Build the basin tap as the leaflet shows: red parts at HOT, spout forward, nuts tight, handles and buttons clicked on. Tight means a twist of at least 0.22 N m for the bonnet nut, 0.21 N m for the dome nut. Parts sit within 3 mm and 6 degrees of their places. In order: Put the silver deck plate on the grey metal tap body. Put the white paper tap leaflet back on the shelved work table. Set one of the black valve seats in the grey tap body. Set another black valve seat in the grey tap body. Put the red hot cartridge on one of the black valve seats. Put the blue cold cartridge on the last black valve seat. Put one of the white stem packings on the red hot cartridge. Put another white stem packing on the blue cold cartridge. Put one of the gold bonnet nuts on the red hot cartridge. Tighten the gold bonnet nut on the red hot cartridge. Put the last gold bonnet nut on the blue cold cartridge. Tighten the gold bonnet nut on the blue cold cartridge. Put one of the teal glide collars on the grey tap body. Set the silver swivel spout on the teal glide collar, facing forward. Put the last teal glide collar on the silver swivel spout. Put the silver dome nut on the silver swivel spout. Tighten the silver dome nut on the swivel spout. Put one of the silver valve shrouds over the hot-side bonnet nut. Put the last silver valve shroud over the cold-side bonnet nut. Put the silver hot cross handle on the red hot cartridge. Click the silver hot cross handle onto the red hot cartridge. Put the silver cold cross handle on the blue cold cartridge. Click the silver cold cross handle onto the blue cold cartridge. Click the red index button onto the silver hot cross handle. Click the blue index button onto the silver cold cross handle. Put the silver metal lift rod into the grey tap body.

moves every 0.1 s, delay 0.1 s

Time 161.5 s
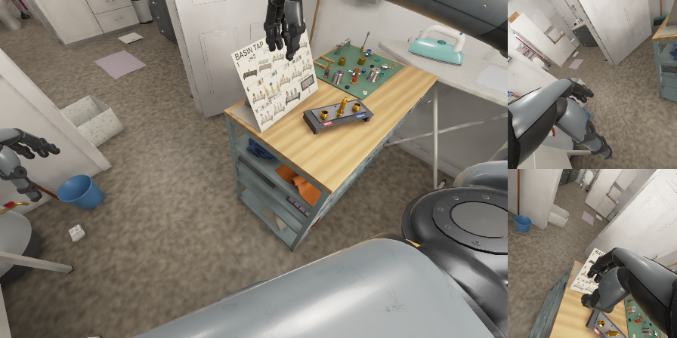C554 R514548367500600500449500586034t517521623i526572625m506572625r485572621e602529310 L392583308500600500535500406096t517511622i529395624m506395625r482395621e379578212 E480555

B440500500
B446500500
B453500500
B461500500
B469500500
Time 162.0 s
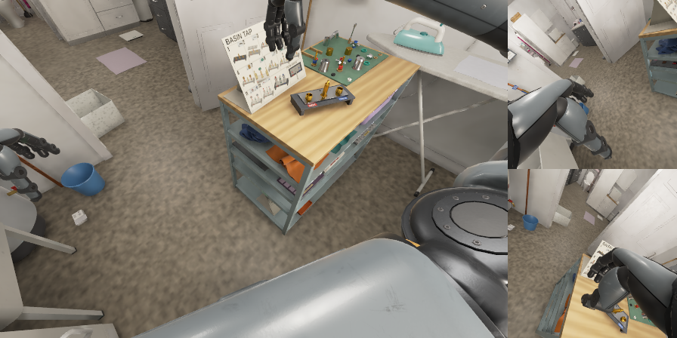C554 R514548367500600500449500586034t517521623i526572625m506572625r485572621e602530309 L392582309500600500535500406096t517511622i529395624m506395625r482395621e379578212 E480555

B478500500
B487500500
hold
hold
hold
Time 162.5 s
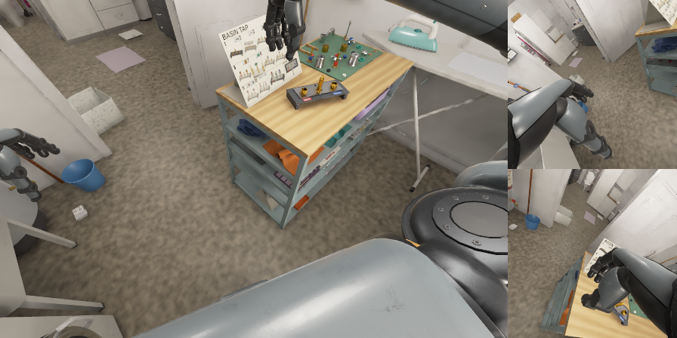C554 R514548367500600500449500586034t517521623i526572625m506572625r485572621e603530307 L392583308500600500535500406096t517511622i529395624m506395625r482395621e380578209 E480555

hold
hold
hold
hold
hold
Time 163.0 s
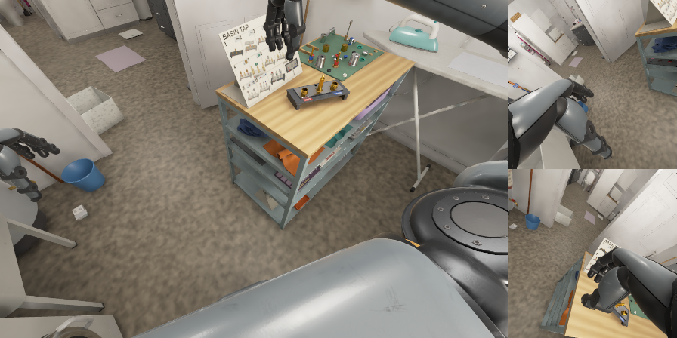C554 R514548367500600500449500586034t517521623i526572625m506572625r485572621e603530307 L392583308500600500535500406096t517511622i529395624m506395625r482395621e380578209 E480555

hold
R499502500
R497507500500498499500
R493515502501496498500e496513509
R490524504501495497500e494524514
